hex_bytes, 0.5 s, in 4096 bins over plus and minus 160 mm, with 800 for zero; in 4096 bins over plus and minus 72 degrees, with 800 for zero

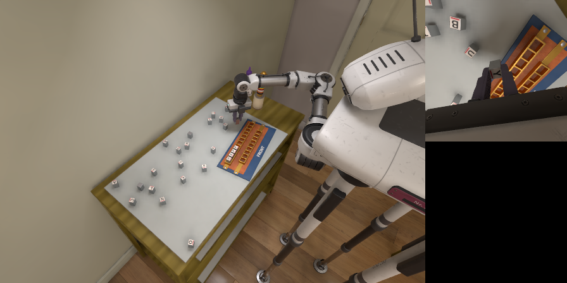R 136 865 890, -1 100 0, 97 1 26, 19. Base. Camera 967, 1 76 65, 100 -1 0

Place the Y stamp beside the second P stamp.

5F675B7FF8037F92D8FED800800800
